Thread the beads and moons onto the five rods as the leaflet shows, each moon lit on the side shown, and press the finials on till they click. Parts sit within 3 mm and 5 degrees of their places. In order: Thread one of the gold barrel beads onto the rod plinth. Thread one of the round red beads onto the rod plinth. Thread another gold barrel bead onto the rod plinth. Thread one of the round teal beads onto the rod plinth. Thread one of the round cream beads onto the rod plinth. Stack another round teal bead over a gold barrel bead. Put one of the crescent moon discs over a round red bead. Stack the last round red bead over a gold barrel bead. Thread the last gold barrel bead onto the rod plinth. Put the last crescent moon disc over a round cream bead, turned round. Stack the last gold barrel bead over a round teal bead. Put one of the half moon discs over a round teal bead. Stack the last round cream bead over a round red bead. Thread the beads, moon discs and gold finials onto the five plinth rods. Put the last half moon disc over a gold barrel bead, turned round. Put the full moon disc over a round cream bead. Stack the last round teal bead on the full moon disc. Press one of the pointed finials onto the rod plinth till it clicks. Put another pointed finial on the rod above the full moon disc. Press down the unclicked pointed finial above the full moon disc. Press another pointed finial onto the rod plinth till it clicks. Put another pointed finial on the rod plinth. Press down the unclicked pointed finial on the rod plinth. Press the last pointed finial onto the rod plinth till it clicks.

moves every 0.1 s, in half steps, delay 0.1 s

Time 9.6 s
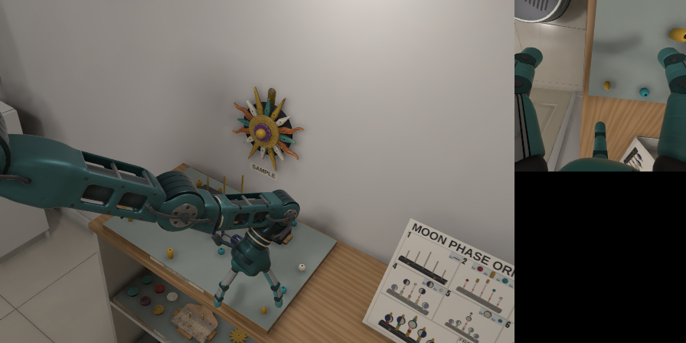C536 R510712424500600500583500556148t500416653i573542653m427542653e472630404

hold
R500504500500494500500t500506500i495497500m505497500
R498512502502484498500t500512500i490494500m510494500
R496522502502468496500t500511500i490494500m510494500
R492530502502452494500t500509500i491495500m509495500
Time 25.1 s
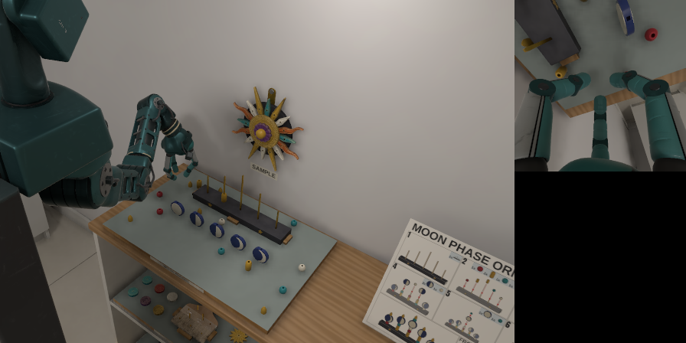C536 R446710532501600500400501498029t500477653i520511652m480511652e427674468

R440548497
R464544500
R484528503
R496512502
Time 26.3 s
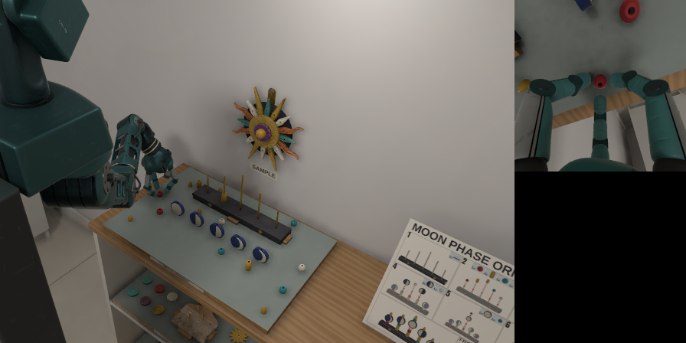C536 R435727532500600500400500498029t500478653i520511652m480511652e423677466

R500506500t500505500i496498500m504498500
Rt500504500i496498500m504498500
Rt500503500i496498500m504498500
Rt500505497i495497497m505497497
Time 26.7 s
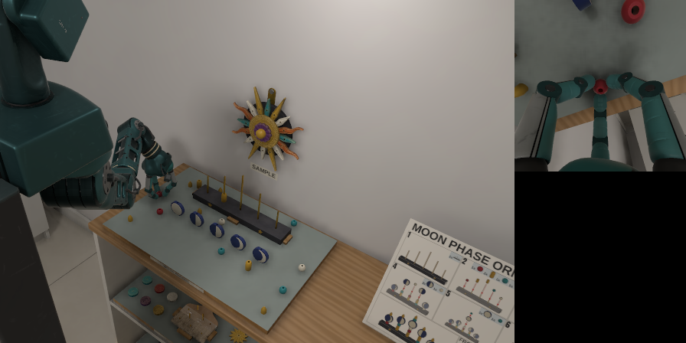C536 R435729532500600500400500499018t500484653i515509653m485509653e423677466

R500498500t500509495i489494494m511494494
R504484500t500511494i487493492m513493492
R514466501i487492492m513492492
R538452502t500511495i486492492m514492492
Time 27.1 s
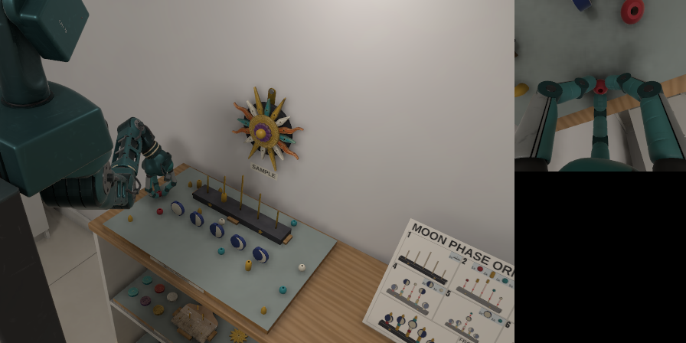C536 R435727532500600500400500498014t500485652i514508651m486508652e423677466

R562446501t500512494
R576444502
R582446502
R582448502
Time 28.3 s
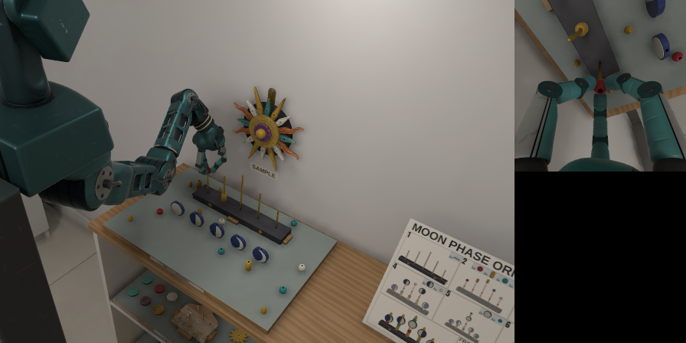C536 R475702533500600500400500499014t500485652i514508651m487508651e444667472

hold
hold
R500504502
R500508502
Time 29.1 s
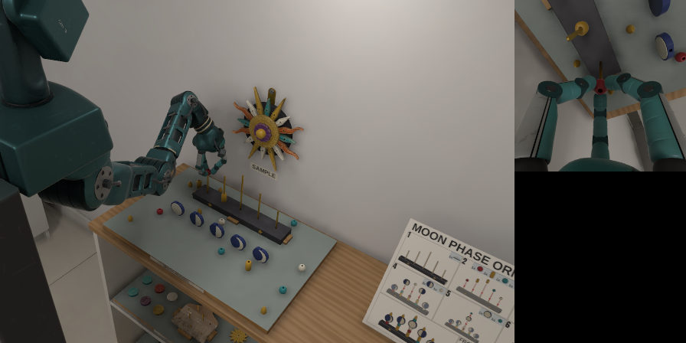C536 R475705533500600500400500499014t500485652i514508651m487508651e444668472

R500510500
R500510500
R500510500
hold
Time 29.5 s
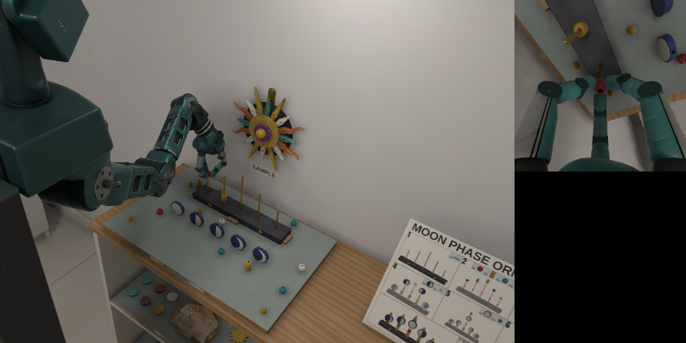C536 R475707533500600500400500499014t500485652i514508651m487508651e444668471

hold
hold
R500516500
R500532500
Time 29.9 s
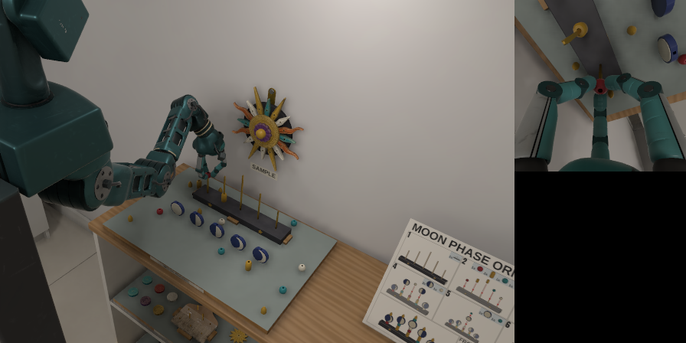C536 R475708533500600500400500499014t500485652i514508651m487508651e444669471

R500548500i487491492m513491492
R500556502i487491492m513491492
R500554500i487491492m513491492
R500546500t500509496i490493495m510493495
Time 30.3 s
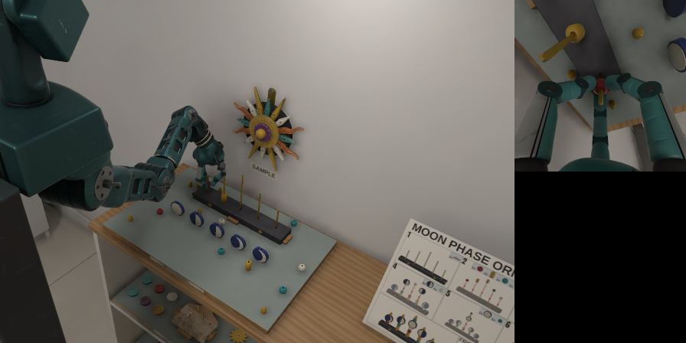C536 R475718533500600500400500499014t500485652i514508651m487508651e443671470

R500530500t500503498i497498498m503498498
R500514500t500499500i501500500m499500500
R500504500t500499500i501501500
Rt500498500i501501500m499501500
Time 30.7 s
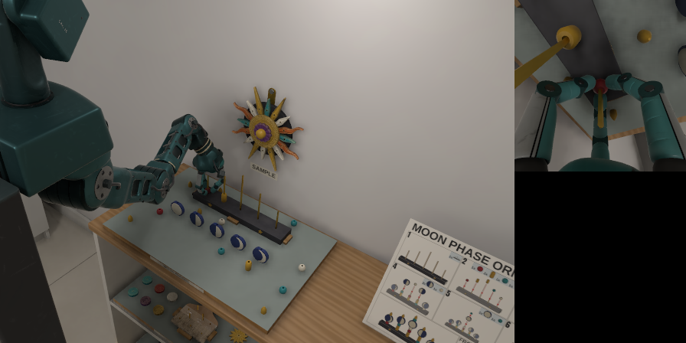C536 R475723533500600500400500499017t500483652i515509652m485509652e443672469

Rt500498500i502501500m498501500
Rt500495500i504502500m496502500
Rt500495500i504502500m496503500
hold
R500498500i502501501m498501501
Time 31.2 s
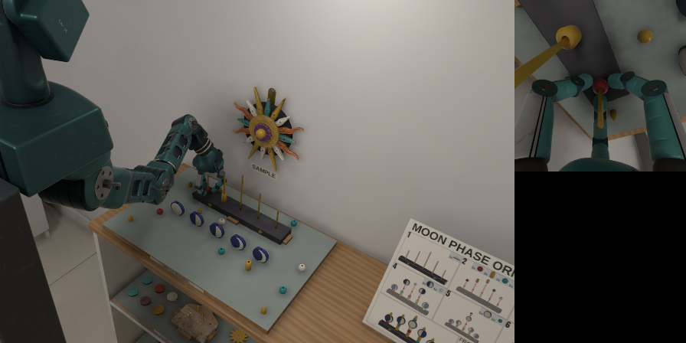C536 R475723533500600500400500499027t500478652i519511652m481511652e443672468

R500490500
R500482502
R498480506500498500500
R493484510
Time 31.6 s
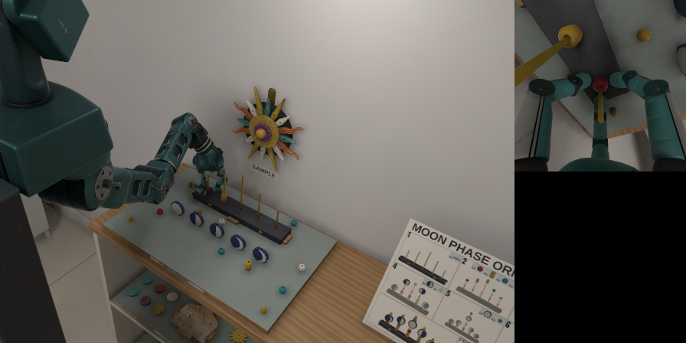C536 R475721533500600500400500498029t500477652i520512653m480512653e443671469

R487492517500496500500t500503499i495497498m505497498
R485498523500494500500t500501501i499499500m501499500
R480500531500488502500t500502499i496498498m504498498
R478498533500480502500t500499501i501501501m499501501
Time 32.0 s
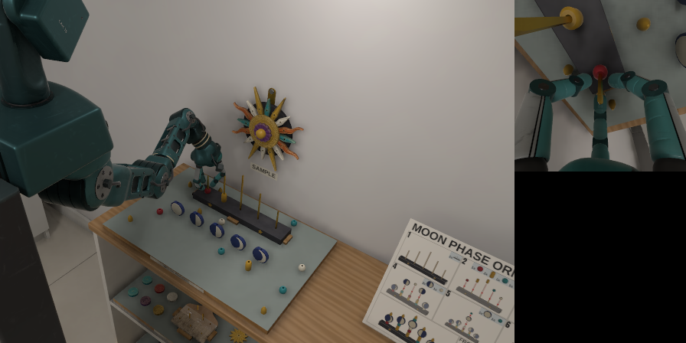C536 R473719537500600500400500496024t500479652i518510652m483510652e442669471

R478496533500474502500
R480496531500470504500
R483500527500474502500
R487508521500482502500
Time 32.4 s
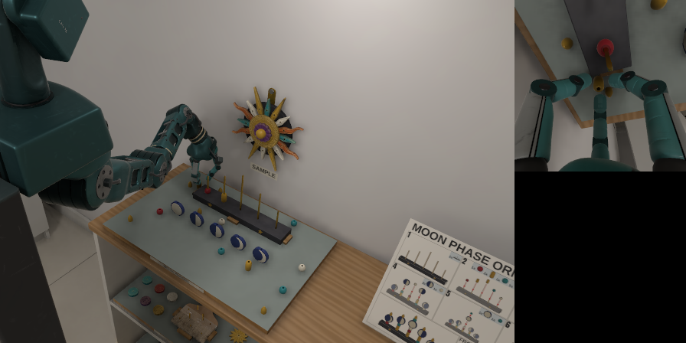C536 R468719544498600499403497475026t500478653i519511653m482511653e441663476

R493506512
R498502504502498500500
hold
hold
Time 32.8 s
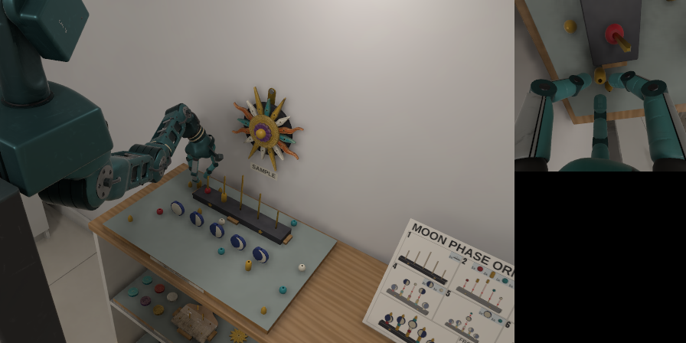C536 R466720546497600499405497470027t500478653i519511653m482511653e440662476

R500510498
R500520498
R500526500
R500526500t500503500i497498500m503498500
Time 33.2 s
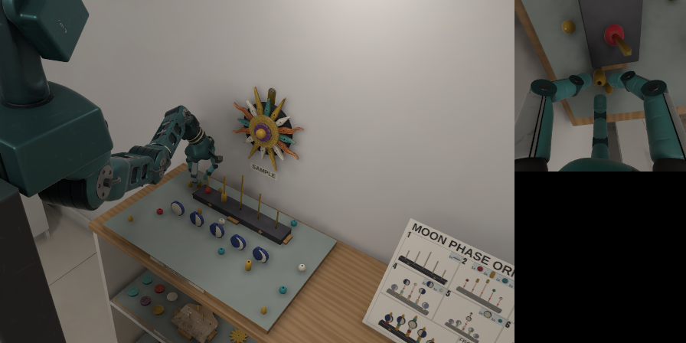C536 R466722546497600499405497470027t500478653i519511653m482511653e440662476

R500520500t500506500i495497500m505497500
R500514500
Rt500506500i495497500m505497500
Rt500503499i497498499m503498499
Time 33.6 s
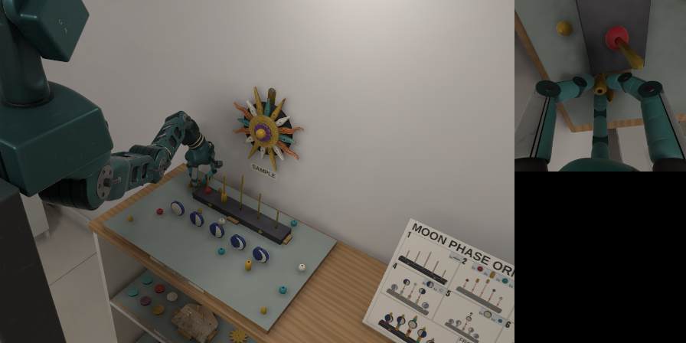C536 R466726546497600499405497470017t500483653i514508653m486508653e440661476

Rt500507496i491495495m509495495
Rt500511494i486492491m514492491
R500498500t500511494i485492491m514492491
R502484498t500511494i485491491m515492491
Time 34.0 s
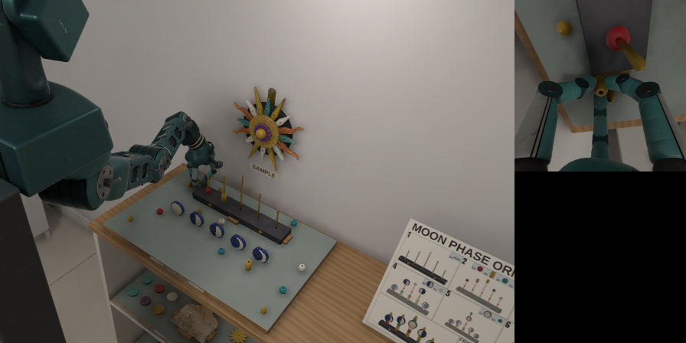C536 R466726546497600499405497470012t500486652i513507652m488507652e440661476

R504464496500502500500
R517438489500504500500t500511495
R531418482500508500500i484491491
R548412468500510502500
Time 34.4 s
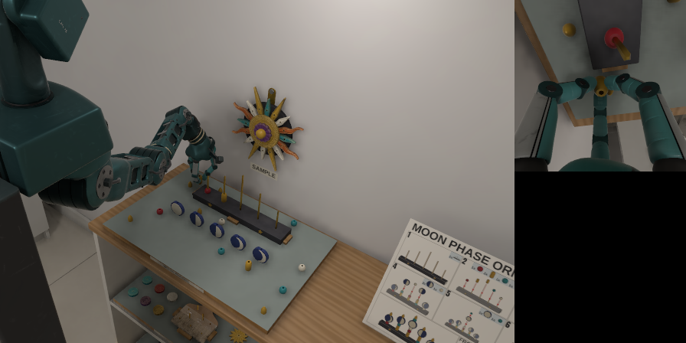C536 R468717545498600500404498472012t500486651i513507652m488507651e442664475

R558418457498512502500
R565428447498514500500
R567434441498516500500
R568440433498516500500
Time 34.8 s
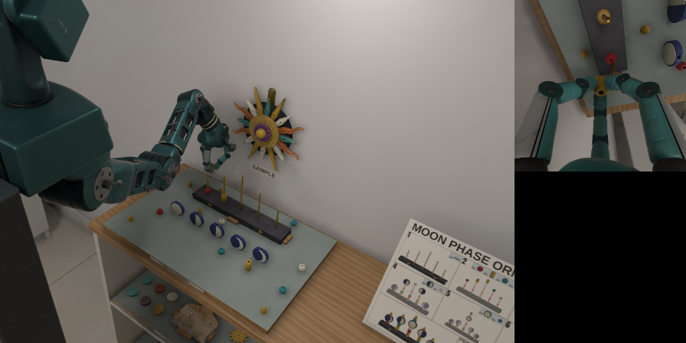C536 R481700535497600500402497481012t500486652i513507652m488507651e449665472

R568444431498516500500
R570446432498514500500
R568448433498514500500
R557460445500512500500
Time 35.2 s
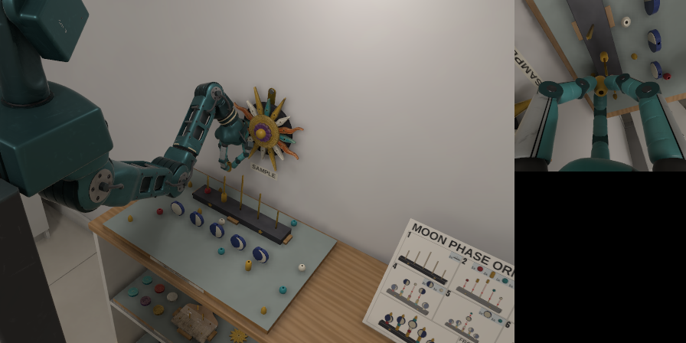C536 R494689523497600500400497491012t500486652i513507652m488507651e456666469

R542472460500510500500
R521486479
R506494494498502500500
hold
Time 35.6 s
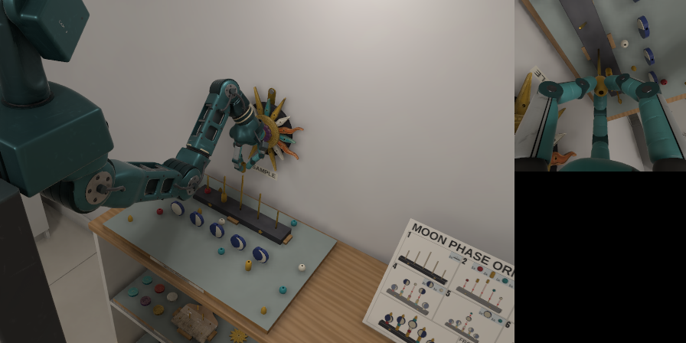C536 R503682514497600501400497498012t500486652i513507652m488507651e462665467

hold
R500502500
R500506500
R500510502
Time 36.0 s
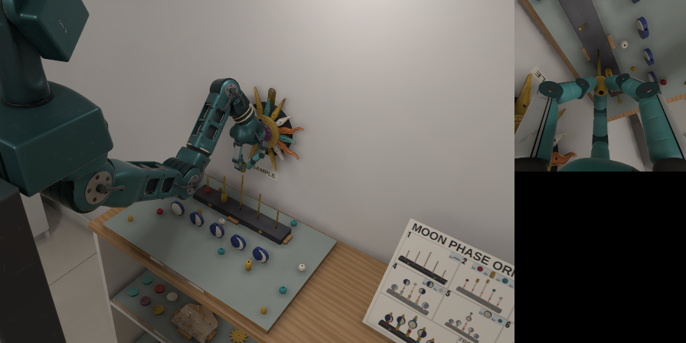C536 R503683514497600500400497499012t500486652i513507652m488507651e462665467

R500510502
R500510502
R500512500
R500512500
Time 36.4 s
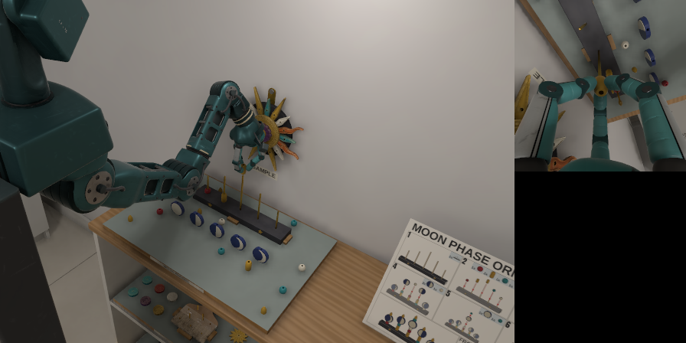C536 R503685514497600500400497498012t500486652i513507652m488507651e462666466

R500512500
R500512500
hold
Ri484490490m514493492
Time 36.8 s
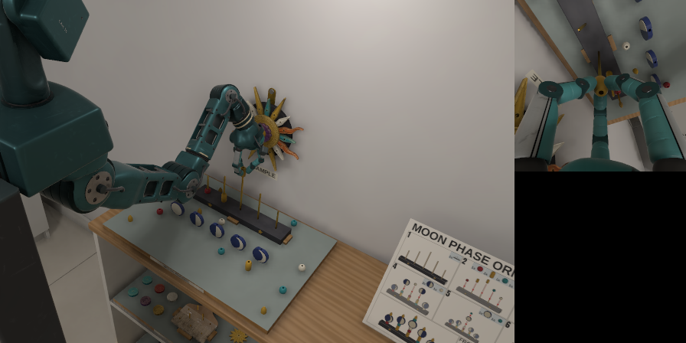C536 R503687514497600500400497499012t500486652i513507652m488507651e462667466

R500500500
hold
R500502500
R500514500m515493492
R500532500m515493492
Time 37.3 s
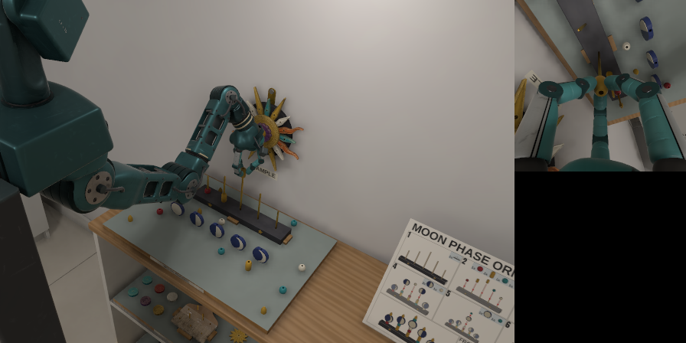C536 R503688514497600500400497499012t500486652i513507652m488507651e462667466

R500552500m515493492
R500566500m515493492
R500572500m515493492
R500572500m515493492
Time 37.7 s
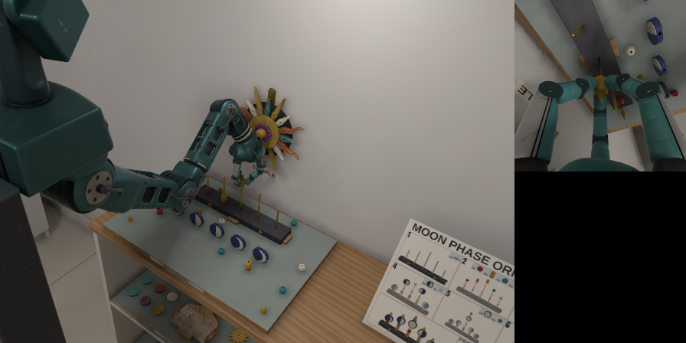C536 R503702514497600500400497499012t500486652i513507652m488507652e460673462

R500566500500498498500m515493492
R500556500t500509496i486492492m513494494
R500538500t500504498i494496497m505498497
R500520500t500499500i501500500m500500499
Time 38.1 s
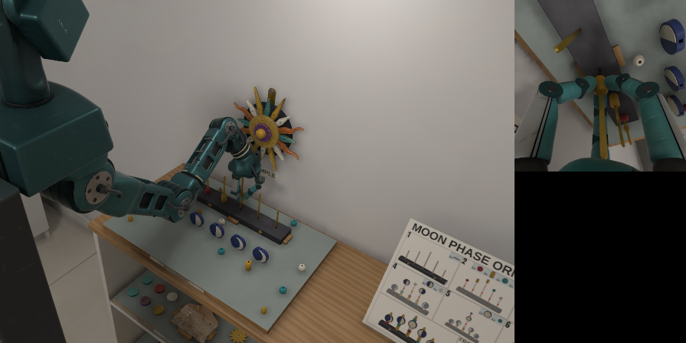C536 R503714514498600499400498498012t500486652i513507652m488507652e458677459

Rt500499500m499501500
R500502500t500498500i501501500m499501500
Rt500498500i502501500m498501500
Rt500496500i504502500m496502500
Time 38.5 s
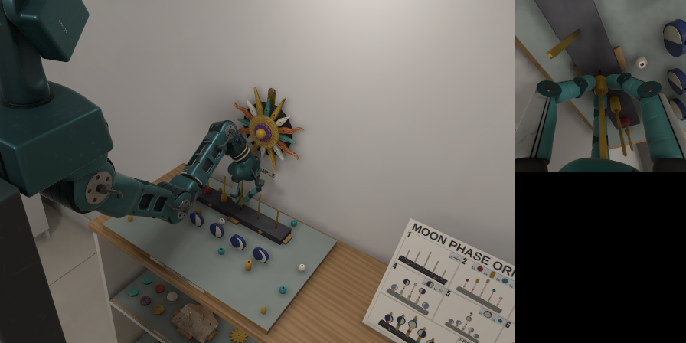C536 R503715514498600500400498498016t500483652i515508652m486508652e458677458

Rt500496500m496502500
Rm496502500
R500498500t500498500
R500482500
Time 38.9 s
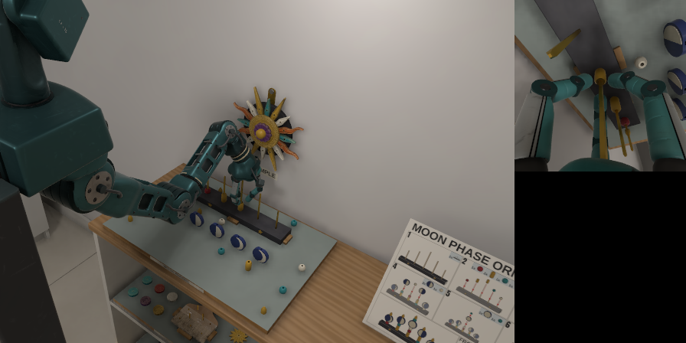C536 R503715514498600500400498498025t500479652i518510652m482510652e458677458

R500458500
R498430500500498500500
R498408498500494500500
R502404498500490500500
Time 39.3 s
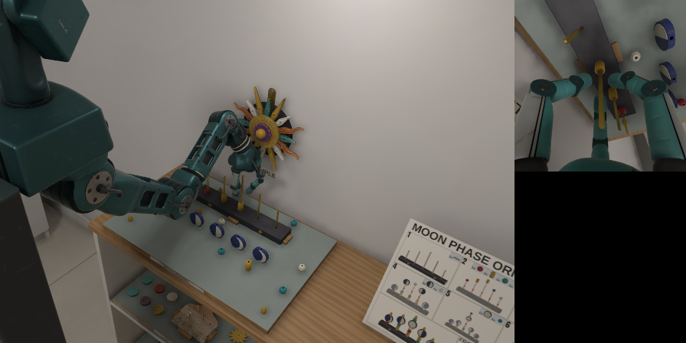C536 R503701514498600500400498496026t500479652i518511652m481511652e459674461

R508414498498488498500
R526446499498482496500
R548482499498476496500
R568518494496472496500
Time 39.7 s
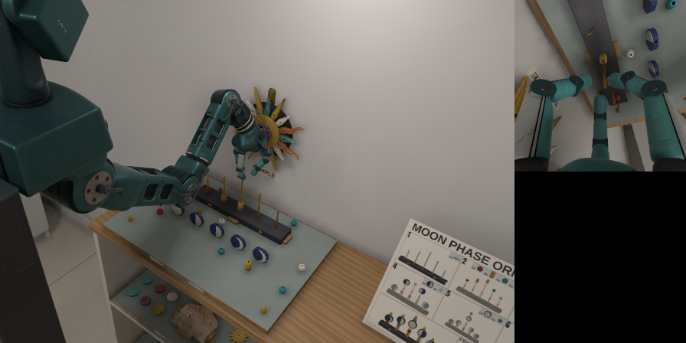C536 R508689514501600499402500483026t500479652i518511652m481511652e463668464

R581542486496470494500
R585556480496470494500
R585562476496472494500
R581566476496474496500
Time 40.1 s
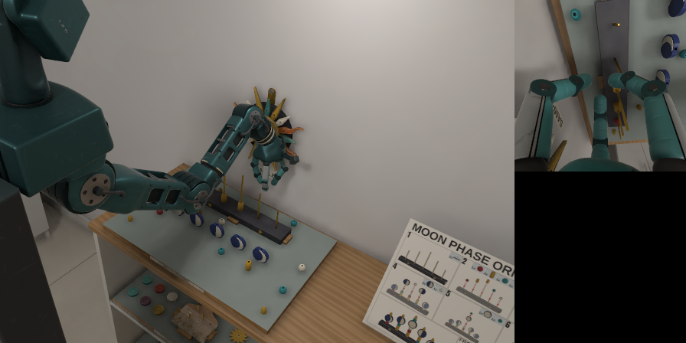C536 R524698511504600496407503464026t500479652i518511652m481511652e469669460

R579572478496476496500
R575576486496478496500
R569580492496480498500
R550574497498486498500
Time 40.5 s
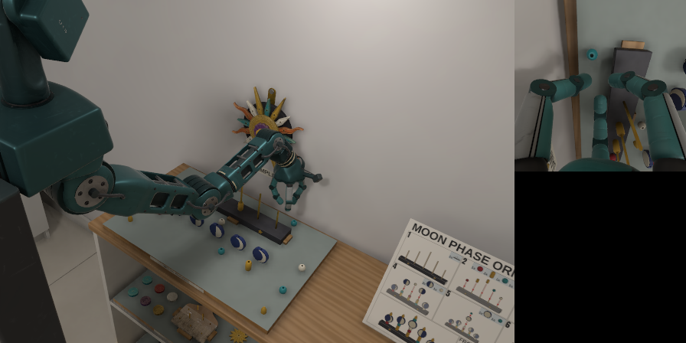C536 R542715507507599492415502447026t500479652i518511652m481511652e478666454

R528562499500492498500
R510538501
hold
R500502502
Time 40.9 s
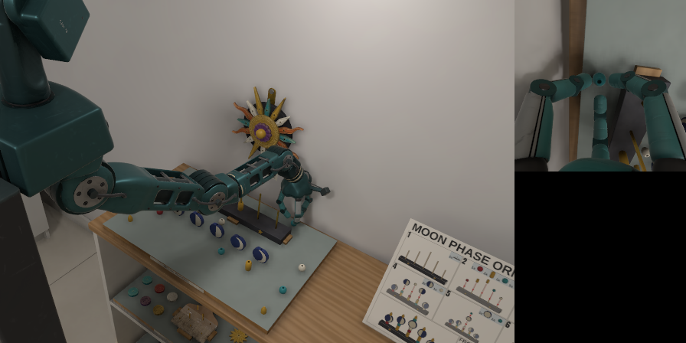C536 R546724506508599492417502444026t500479652i518511652m481511652e480664454

hold
hold
R500508500
R500514498
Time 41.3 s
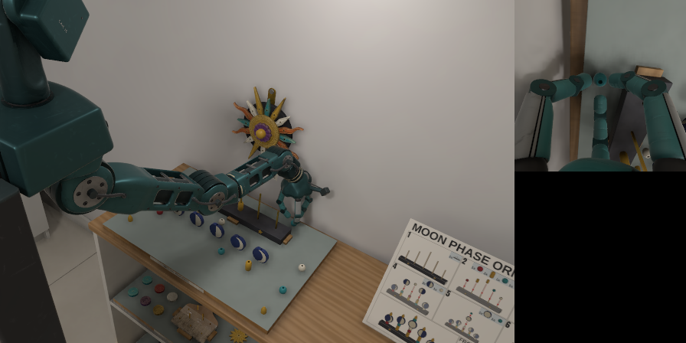C536 R546724507508599493417503444026t500479652i518511652m481511652e480664454

R500520498
R500520500t500502500i498499500m501499500
R500518500t500504500i496498500m503498500
R500512500t500504500i496498500
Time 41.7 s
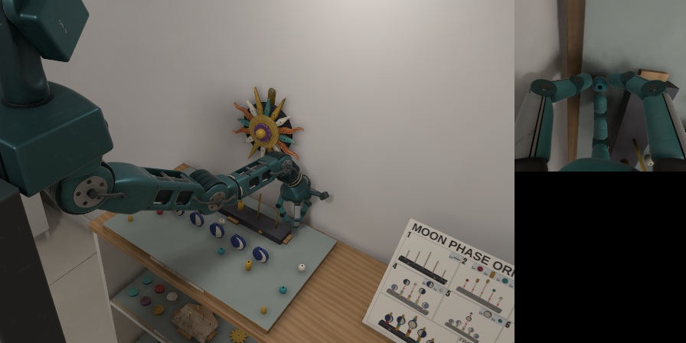C536 R546728506508599493417503444025t500480652i518510652m482511652e480664454

R500506500t500504500i496497500m503498500
Rt500504501m503498501
Rt500499501i499500500m503498501
Rt500502498i495497497m503498498
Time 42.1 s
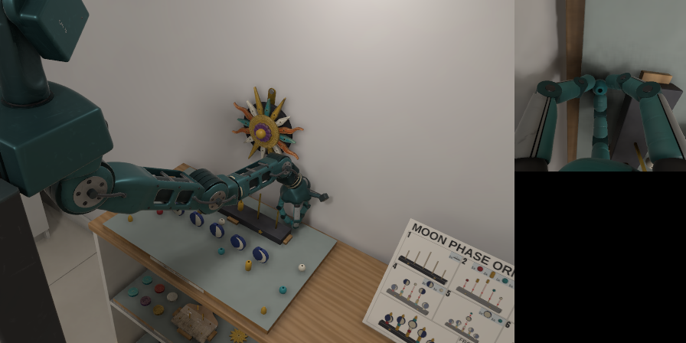C536 R546729506508599493417503444018t500483653i515508653m485509653e480663455

R500500500t500507495i489494494m509495494
R498484500t500508496i491495495m507496495
R492460500500504500500t500508496i491494495m508495495
R476438501500516500500t500509496
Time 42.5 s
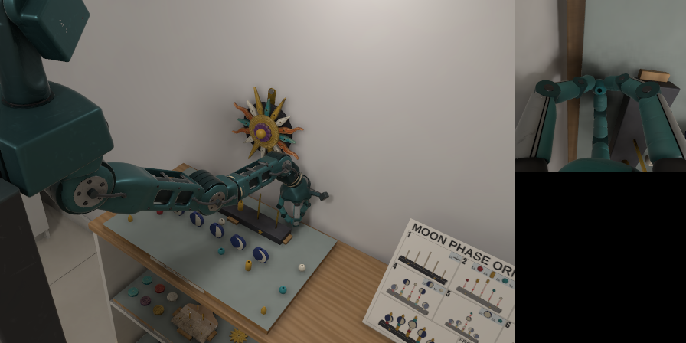C536 R546725506508599493417503445014t500484652i512507651m486508651e479665454

R458424500500526500500i491494495m509494495
R446420499500532502500t500510495i489493494m511493494
R440426497500534502500t500512495i487492493m512492493
R440432497500536502500t500512494i486491492m513492492
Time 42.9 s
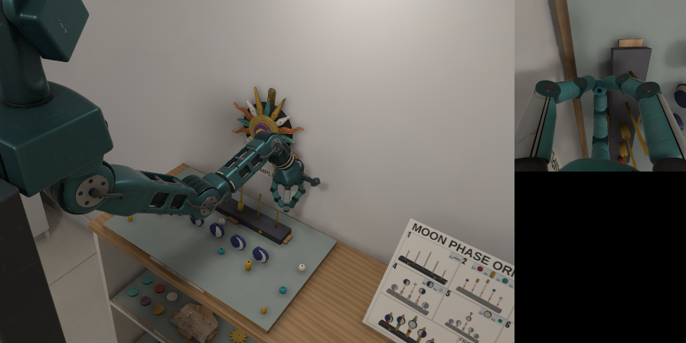C536 R535709506506600492407503464014t500484652i512507652m486508651e474669456

R438438497498536502500i486491492m513492493
R438440497498536502500i487491492
R438446495498534500500
R448462495498528500500
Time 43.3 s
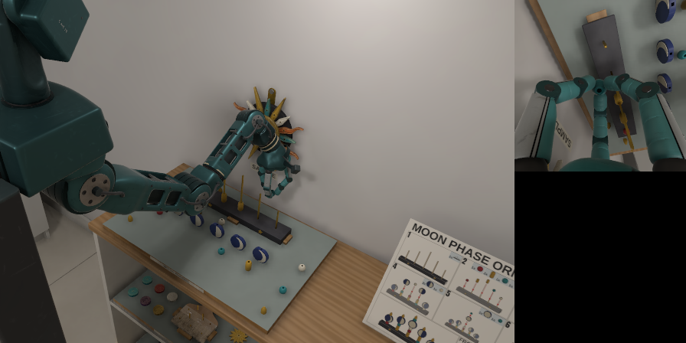C536 R522697505504600491401503489014t500484652i512507652m487508651e468669460

R462482498498518502500
R482494499498510502500i487491492m512492492
R494498500i487491492m512491492
Ri487491492m512491493
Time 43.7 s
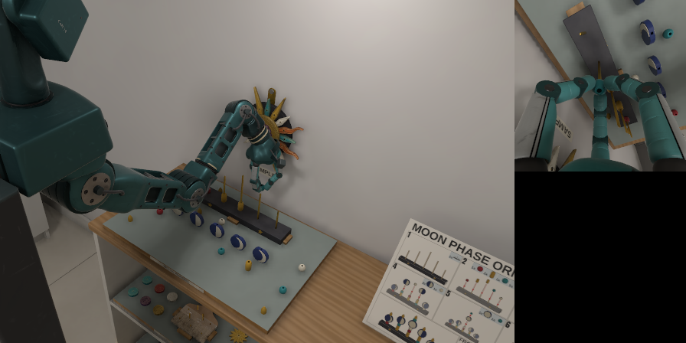C536 R517694504503599490400503498014t500484652i512507652m487508651e466669461

Rt500513494i487491492m512491493
Ri487491492m512491493
R500504500498500500500i487491492m512491493
R500510500i487490492m512491493
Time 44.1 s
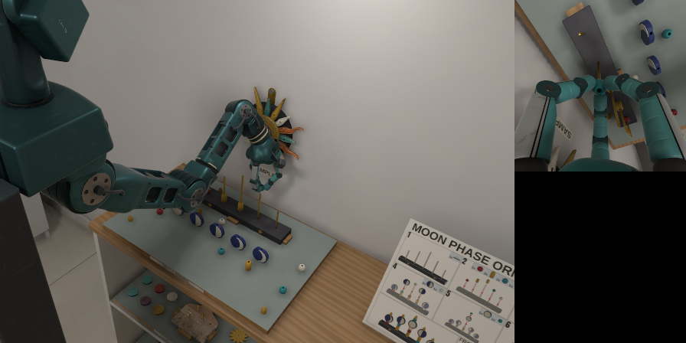C536 R517694504503599490400502498014t500484652i512507652m487508651e466669461

R500512502i487490492m512491493
R500512500i487490492m512491493
R498512500i488490493m512491493
R498512500i488490493m512491493
